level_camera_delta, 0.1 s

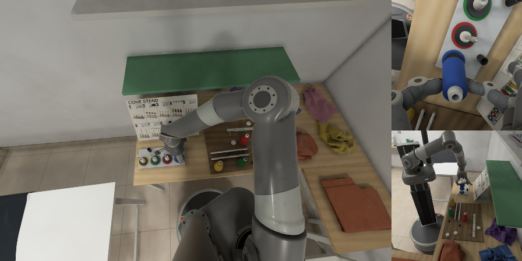R -109 843 272, -2 100 4, -43 -5 90, 34, tips 0 -33 158, 30 95 176, 0 24 161, -30 108 170. Base. Head 59 64. Camera 977, 0 90 44, 100 0 0

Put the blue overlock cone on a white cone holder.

R500514501501500500485t500505498i500500500m500490496r500500500 B500500500 E499500
